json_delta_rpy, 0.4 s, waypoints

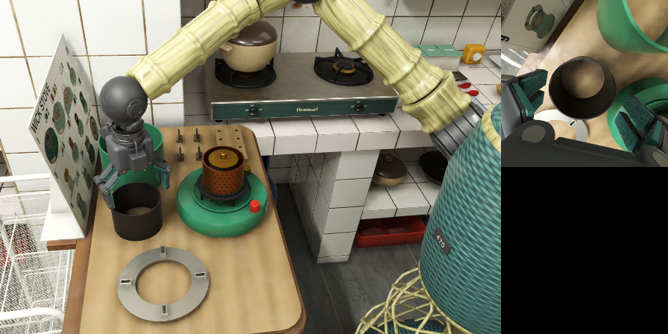R 838 -184 107, 0 0 -100, -91 -41 0, 112. Camera 756 587 800, -16 -76 -63, -98 16 6

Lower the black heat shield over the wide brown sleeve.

{"arm": {"position": {"x": 3.2, "y": 1.3, "z": -33.9}}}
